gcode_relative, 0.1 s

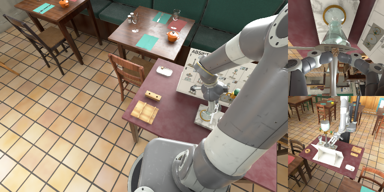R 418 -149 919, -9 -50 -86, 97 -25 4, 8, tips 0 -18 158, 30 110 168, 0 13 160, -30 110 168. Base. Camera 7 169 1586, 50 10 -86, 19 -98 0

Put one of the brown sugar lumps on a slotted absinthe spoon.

G91 G1 X0.0 Y0.0 Z0.0 A0.0 B0.0 C0.0 S7.0
M100 (thumb) 0.0 -2.1 1.1
M100 (middle) 0.0 2.0 1.0
